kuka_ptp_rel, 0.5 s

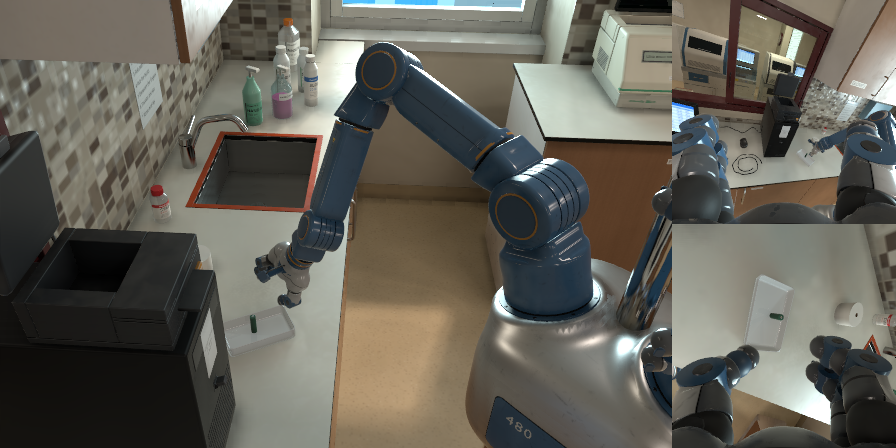R joints 92 46 33 117 -143 38 150, 235 -603 188, 17 -49 -86, -8 -87 48, 46, tips 0 -35 116, 15 33 117, -15 33 117. L joints -76 -54 -41 138 -9 22 75, 309 97 735, 49 -87 -7, -81 -48 34, 115, tips 0 72 116, 15 -71 117, -15 -71 117. Torso joints 544. Camera 764 192 1064, -53 -60 -60, -75 66 0

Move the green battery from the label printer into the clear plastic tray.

R: PTP_REL {A1 0.25, A2 -0.15, A3 0.25, A4 0.20, A5 0.08, A6 0.07, A7 -0.15}
R: GRIP(45.6)
L: PTP_REL {A1 0.02, A2 -0.13, A3 -0.06, A4 -0.05, A5 -0.02, A6 0.14, A7 -0.06}
